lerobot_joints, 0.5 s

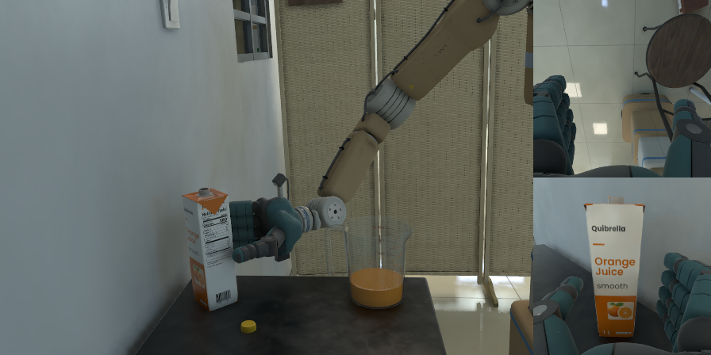R joints -20 44 60 78 40 75, 315 -831 110, 70 -71 0, -71 -70 0, 122, tips 0 -76 180, 43 72 184, 14 72 184, -14 72 184, -43 72 184. L joints 51 14 60 16 -108 98, 653 241 192, 0 0 -100, 0 -100 0, 156, tips 0 97 180, 43 -93 183, 14 -93 183, -14 -93 183, -43 -93 183. Torso joints 553. Camera 1236 -543 476, -95 -20 -24, -18 98 -7
{"right_j1.pos": -20.1, "right_j2.pos": 43.9, "right_j3.pos": 60.1, "right_j4.pos": 77.7, "right_j5.pos": 40.3, "right_j6.pos": 75.1, "right_grip.pos": 78, "right_thumb_x.pos": 0.0, "right_thumb_y.pos": -75.7, "right_thumb_z.pos": 180.3, "right_index_x.pos": 42.7, "right_index_y.pos": 72.3, "right_index_z.pos": 183.8, "right_middle_x.pos": 14.2, "right_middle_y.pos": 72.3, "right_middle_z.pos": 183.8, "right_ring_x.pos": -14.2, "right_ring_y.pos": 72.3, "right_ring_z.pos": 183.8, "right_little_x.pos": -42.7, "right_little_y.pos": 72.3, "right_little_z.pos": 183.8, "left_j1.pos": 51.0, "left_j2.pos": 14.0, "left_j3.pos": 59.6, "left_j4.pos": 16.0, "left_j5.pos": -108.4, "left_j6.pos": 97.9, "left_grip.pos": 100, "left_thumb_x.pos": 0.0, "left_thumb_y.pos": 96.6, "left_thumb_z.pos": 180.2, "left_index_x.pos": 42.7, "left_index_y.pos": -93.4, "left_index_z.pos": 183.4, "left_middle_x.pos": 14.2, "left_middle_y.pos": -93.4, "left_middle_z.pos": 183.4, "left_ring_x.pos": -14.2, "left_ring_y.pos": -93.4, "left_ring_z.pos": 183.4, "left_little_x.pos": -42.7, "left_little_y.pos": -93.4, "left_little_z.pos": 183.4, "t1.pos": 552.8}

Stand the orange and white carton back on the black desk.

{"right_j1.pos": -32.1, "right_j2.pos": 42.1, "right_j3.pos": 75.8, "right_j4.pos": 84.0, "right_j5.pos": 45.0, "right_j6.pos": 66.9, "right_grip.pos": 80, "right_thumb_x.pos": 0.0, "right_thumb_y.pos": -76.7, "right_thumb_z.pos": 180.3, "right_index_x.pos": 42.7, "right_index_y.pos": 74.0, "right_index_z.pos": 183.7, "right_middle_x.pos": 14.2, "right_middle_y.pos": 74.0, "right_middle_z.pos": 183.7, "right_ring_x.pos": -14.2, "right_ring_y.pos": 74.0, "right_ring_z.pos": 183.7, "right_little_x.pos": -42.7, "right_little_y.pos": 74.0, "right_little_z.pos": 183.7, "left_j1.pos": 51.1, "left_j2.pos": 13.9, "left_j3.pos": 59.3, "left_j4.pos": 15.9, "left_j5.pos": -108.3, "left_j6.pos": 97.9, "left_grip.pos": 100, "left_thumb_x.pos": 0.0, "left_thumb_y.pos": 96.6, "left_thumb_z.pos": 180.2, "left_index_x.pos": 42.7, "left_index_y.pos": -93.4, "left_index_z.pos": 183.4, "left_middle_x.pos": 14.2, "left_middle_y.pos": -93.4, "left_middle_z.pos": 183.4, "left_ring_x.pos": -14.2, "left_ring_y.pos": -93.4, "left_ring_z.pos": 183.4, "left_little_x.pos": -42.7, "left_little_y.pos": -93.4, "left_little_z.pos": 183.4, "t1.pos": 552.8}
